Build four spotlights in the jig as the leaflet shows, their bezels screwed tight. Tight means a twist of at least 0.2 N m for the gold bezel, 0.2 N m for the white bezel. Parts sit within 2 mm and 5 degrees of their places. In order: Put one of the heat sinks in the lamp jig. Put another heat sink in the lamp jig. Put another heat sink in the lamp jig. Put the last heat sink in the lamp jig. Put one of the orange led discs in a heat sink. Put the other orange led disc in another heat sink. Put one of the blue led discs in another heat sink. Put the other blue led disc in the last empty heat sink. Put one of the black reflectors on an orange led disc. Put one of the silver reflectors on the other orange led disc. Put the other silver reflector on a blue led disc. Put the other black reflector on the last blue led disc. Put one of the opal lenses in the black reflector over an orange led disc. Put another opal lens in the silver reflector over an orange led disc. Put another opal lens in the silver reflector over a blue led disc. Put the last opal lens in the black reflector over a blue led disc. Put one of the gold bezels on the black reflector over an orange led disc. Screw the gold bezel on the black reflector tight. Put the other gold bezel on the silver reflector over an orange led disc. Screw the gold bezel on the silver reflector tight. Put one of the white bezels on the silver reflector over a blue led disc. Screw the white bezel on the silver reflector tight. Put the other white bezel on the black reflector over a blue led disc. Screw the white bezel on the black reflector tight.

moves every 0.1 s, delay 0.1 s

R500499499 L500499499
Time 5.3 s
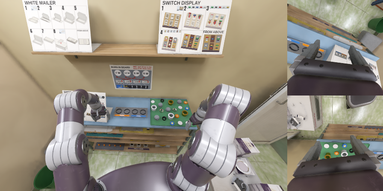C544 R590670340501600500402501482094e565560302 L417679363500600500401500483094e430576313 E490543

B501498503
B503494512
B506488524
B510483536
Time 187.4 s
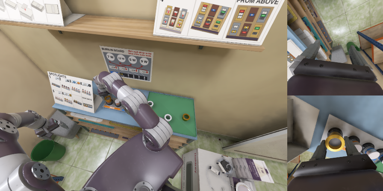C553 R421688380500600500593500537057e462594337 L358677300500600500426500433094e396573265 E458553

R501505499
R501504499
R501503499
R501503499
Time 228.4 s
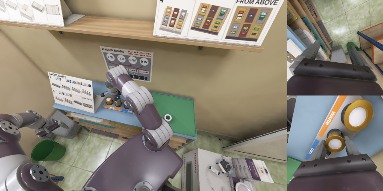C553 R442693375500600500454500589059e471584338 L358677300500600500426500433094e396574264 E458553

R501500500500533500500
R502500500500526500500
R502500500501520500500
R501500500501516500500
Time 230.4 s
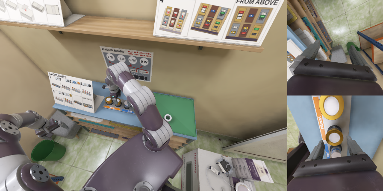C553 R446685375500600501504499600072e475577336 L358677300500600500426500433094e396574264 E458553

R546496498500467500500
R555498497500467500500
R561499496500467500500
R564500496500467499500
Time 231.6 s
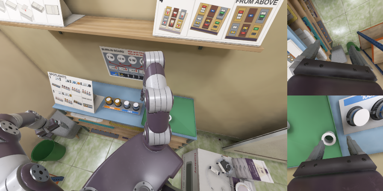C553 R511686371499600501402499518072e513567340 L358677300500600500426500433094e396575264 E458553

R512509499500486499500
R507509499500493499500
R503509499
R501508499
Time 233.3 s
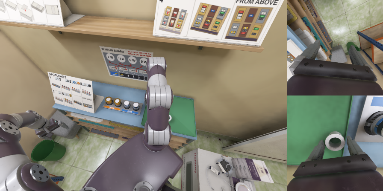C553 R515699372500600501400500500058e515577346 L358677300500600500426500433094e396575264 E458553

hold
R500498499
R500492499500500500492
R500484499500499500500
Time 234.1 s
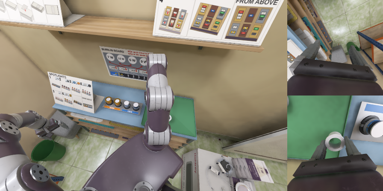C553 R513687372500600501401500483059e512567339 L358677300500600500426500433094e396575264 E458553

R468479498499457500500
R462485498499456500500
R457491498500455501500
R454494498500455501500
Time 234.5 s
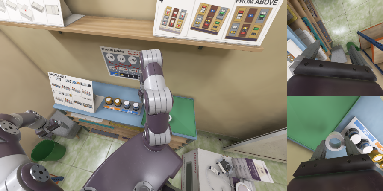C553 R499680371501600500430501429059e503563335 L358677300500600500426500433094e396575264 E458553

R453495497500456501500
R454496497500456501500
R456496497500455501500
R459497498500455501500
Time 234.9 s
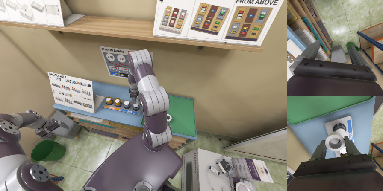C553 R480678371501600500486501401059e493563333 L358677300500600500426500433094e396574264 E458553

R466498498500456501500
R472499498500457501500
R479500499500463501500
R486502499500471500500
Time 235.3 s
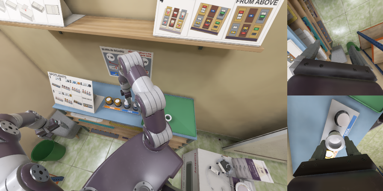C553 R466677370500600500547500412059e486565333 L358677300500600500426500433094e396574264 E458553

R492503499500482500500
R497504499500491501500
R499505499
R500506499
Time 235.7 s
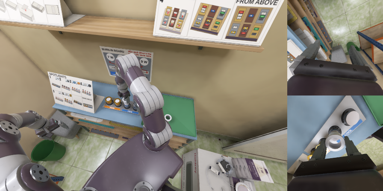C553 R463679370500600500566500425059e484567333 L358677300500600500426500433094e396574264 E458553

R500505499
R501503500
hold
hold
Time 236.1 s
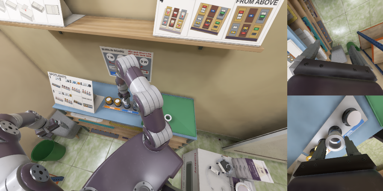C553 R463681370500600500566500425059e484568334 L358677300500600500426500433094e396574264 E458553

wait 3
R500499499
hold
hold
R501499499500499500500
hold
hold
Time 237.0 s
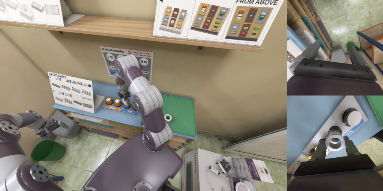C553 R463681370500600500566500425059e484568334 L358677300500600500426500433094e396574264 E458553

hold
R500501499
R499503498
R499505498
R500505499
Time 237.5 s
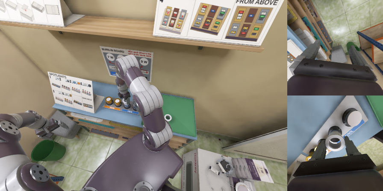C553 R463682370500600500567500425059e483569334 L358677300500600500426500433094e396574264 E458553

R501505499
R501505499
R501505499
R500505499
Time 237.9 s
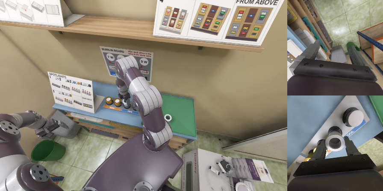C553 R463685370500600500567500425059e483571335 L358677300500600500426500433094e396574264 E458553

R500505499
R501505499
R501505499
R500505499
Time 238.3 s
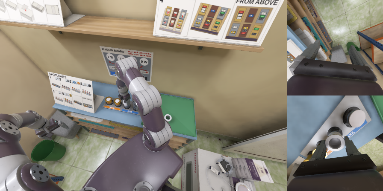C553 R463688370500600500567500425059e482573336 L358677300500600500426500433094e396574264 E458553

R500505500
R501505500
R501505499
R501504499
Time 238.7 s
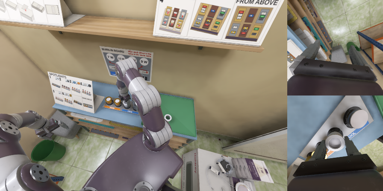C553 R463690370500600500567500425059e482575337 L358677300500600500426500433094e396574264 E458553

R500502499
hold
hold
R500502499500513500500
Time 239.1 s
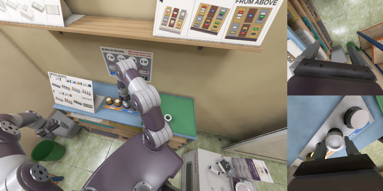C553 R462691370500600500567500425059e481575338 L358677301500600500426500433094e396575265 E458553

R501502499501527500500
R501502499500541500500
R500502499500550500500
R500502499500555500500
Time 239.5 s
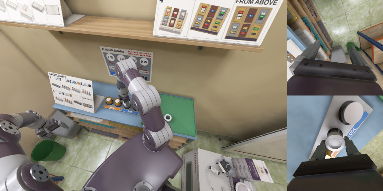C553 R463691370500600501538501407059e482575337 L358677301500600500426500433094e396575265 E458553

R501502499500557500500
R501502499500557500500
R501502499500557500500
R500502499500557500500
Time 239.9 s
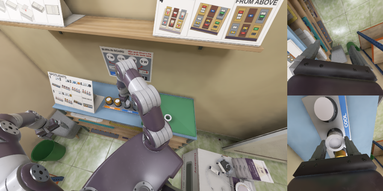C553 R463691370500600501451501413059e482575337 L358677301500600500426500433094e396575265 E458553

R500502498500557500500
R500502498500556500500
R500502498500556500500
R500502498500557501500
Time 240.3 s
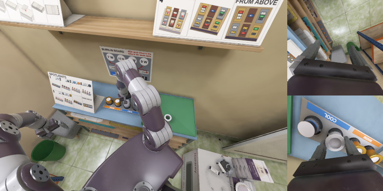C553 R462691370500600501403501476059e481575337 L358677300500600500426500433094e396575264 E458553

R500502498500557501500
R501502498500557500500
R500502498500556500500
R500502498500556500500
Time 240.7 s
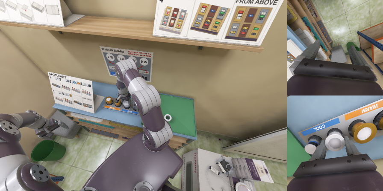C553 R462691370500600501416500555059e481575337 L358677300500600500426500433094e396575264 E458553

R500502498500557500500
R500502498500557501500
R500502498500556501500
R500502499500557500500
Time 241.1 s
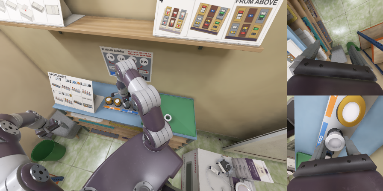C553 R462691370500600501482499598059e481575337 L358677301500600500426500433094e396575265 E458553

R500502499500555500500
R500502499500546500500
R500502499500535500514
R500502499500520500510
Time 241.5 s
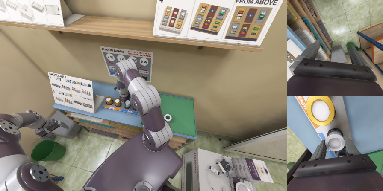C553 R463691370500600501546499589059e481575337 L358677301500600500426500433094e396575265 E458553

R500501499500508500500
hold
R501498499500498501500
R501499499500487501500
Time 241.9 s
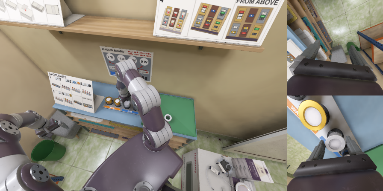C553 R463692370500600500561499579069e482576337 L358677300500600500426500433094e396574264 E458553

R500500499500473500500
R500500499500458500500
R500499500500447500500
R501499500500442500500
